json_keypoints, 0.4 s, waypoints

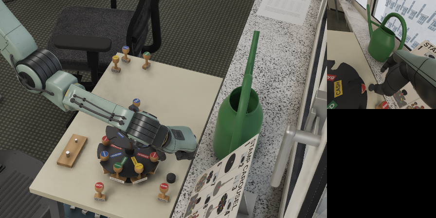R 750 99 861, -16 14 -98, 64 77 1, 29, tips 19 23 149, 19 90 150, 8 52 89, -13 48 80. Camera 1156 -827 2032, -31 64 -70, 88 47 4
{"arm": {"points": [769.2, 82.2, 977.9, 734.6, 80.0, 860.4, 766.3, 117.9, 860.8], "thumb": [19.4, 22.7, 148.8], "index": [19.5, 90.1, 150.4], "middle": [7.9, 52.3, 89.0], "ring": [-13.4, 48.4, 79.8]}}

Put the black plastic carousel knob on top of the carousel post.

{"arm": {"points": [769.2, 82.4, 894.4, 734.6, 80.3, 776.9, 766.2, 118.0, 777.2], "thumb": [19.5, 21.9, 148.8], "index": [19.4, 89.7, 150.4], "middle": [8.3, 52.3, 88.9], "ring": [-13.4, 48.8, 80.1]}}
